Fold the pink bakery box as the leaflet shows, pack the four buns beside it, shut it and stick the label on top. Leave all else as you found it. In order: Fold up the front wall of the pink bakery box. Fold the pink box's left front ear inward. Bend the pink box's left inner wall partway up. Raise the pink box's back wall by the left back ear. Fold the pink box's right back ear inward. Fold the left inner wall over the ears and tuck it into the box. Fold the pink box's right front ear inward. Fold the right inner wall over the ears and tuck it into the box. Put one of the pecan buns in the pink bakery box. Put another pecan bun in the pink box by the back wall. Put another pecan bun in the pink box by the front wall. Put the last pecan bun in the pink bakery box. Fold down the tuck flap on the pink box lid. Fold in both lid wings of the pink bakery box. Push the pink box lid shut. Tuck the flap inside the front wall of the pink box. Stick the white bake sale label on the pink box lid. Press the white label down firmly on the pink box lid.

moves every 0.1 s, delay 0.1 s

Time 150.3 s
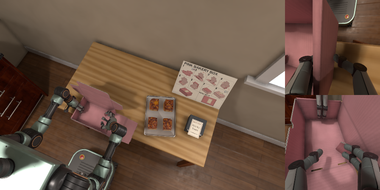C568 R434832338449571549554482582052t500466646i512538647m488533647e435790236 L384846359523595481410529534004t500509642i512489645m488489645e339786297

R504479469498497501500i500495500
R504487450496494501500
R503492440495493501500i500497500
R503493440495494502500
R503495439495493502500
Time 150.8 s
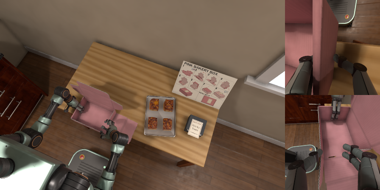C568 R436822318446573542548486586051t500466646i512534647m488533647e444786218 L384846359523595480410529534003t500509642i512489645m488489645e339786297

R503500443495493502500
R504518456496495501500
R505538469497497501500
R505552484
R506555496500499500500
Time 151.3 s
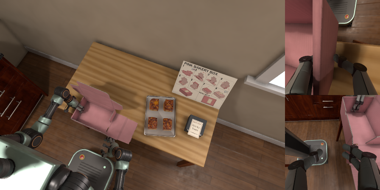C568 R438829292440574531540494591050t500466646i512534647m488533647e459773197 L384846358523595481410529534004t500509642i512489645m488489645e339786297

R511535511
R517510523
R518499531
R514497533
R504494533
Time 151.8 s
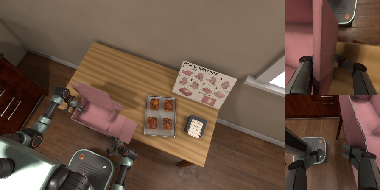C568 R445844298440574530539494592050t500466646i512533647m488533647e455781208 L384846358523595481410529534004t500509642i512489645m488489645e339786297

R494490532
R485488529
R478488526
R474488523i500502500
R472490521
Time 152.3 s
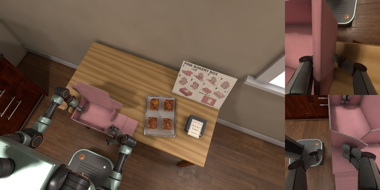C568 R441839314440574530539495592050t500466646i512532646m488533647e448787223 L384846359523595480410529534003t500509642i512489645m488489645e339786297

R469494519
R470497516
R480498509
hold
hold
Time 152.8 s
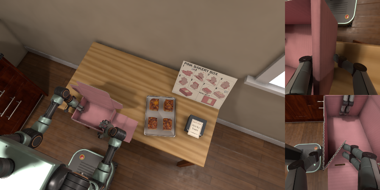C568 R427836323440574530539494592051t500466646i512534646m488533647e433789232 L384846359523595480410529534003t500509642i512489645m488489645e339786297

R500500500
R499500500t500504500m500496500
R498500499t500505500m500495500
R497500498t500505500m500494500
R496500498t500505500m500494500
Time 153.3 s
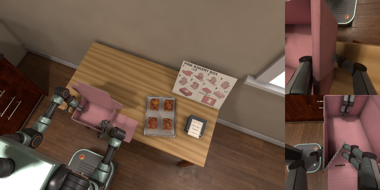C568 R427837323440574530539494592047t500469646i512534646m488530647e433789232 L384846359523595480410529534003t500509642i512489645m488489645e339786297

R496500498t500505500m500494500
R496500498t500505500m500494500
R496499498t500505500m500494500
R497499498t500505500m500494500
R498500497t500505500m500499499
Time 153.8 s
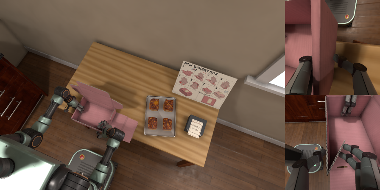C568 R425837322440574530539494592036t500476646i512534646m488523647e431789231 L384846359523595480410529534003t500509642i512489645m488489645e339786297

R498500497t500505500
R498500497t500505500
R498500497t500505500
R498499497t500505500m500499500
R498499497t500506500m500499500 Lt500480489i500520491
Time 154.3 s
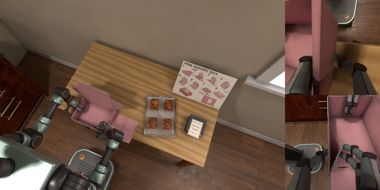C568 R425837321440574530539494592029t500483646i512534646m488524647e430789230 L384846359523595480410529534003t500509642i512489645m488489645e339786297

R498500497t500506500m500499500
R498500498t500506499
R498500498t500507497i500494499m500492498
Rt500511494i500489498m500486496
R499499499t500513493i500487498m500484495
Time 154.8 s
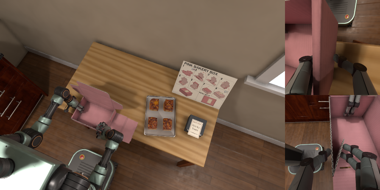C568 R424837319440574530539494592022t500490645i512533646m488524647e429789228 L384846359523595480410529534003t500509642i512489645m488489645e339786297

Rt500512493i500490498
Rt500513494i500490498m500489497
Rt500515493i500491498m500487496
Rt500517491i500491498m500484494
Rt500517490i500491497m500483493
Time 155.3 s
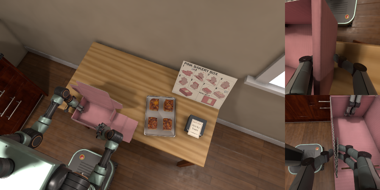C568 R423837319440574530539494592005t500496643i512520644m488516645e429789228 L384846359523595480410529534003t500509642i512489645m488489645e339786297

Rt500520489i500488496m500480492
Rt500516492i500491497m500484494
R501499501t500506497i500496499m500494498
R502499502t500499500i500501500m500501500
R503499503t500498499i500502500m500502500
R503499503t500497499i500504500m500503500
R502499503t500497499i500505500m500504500
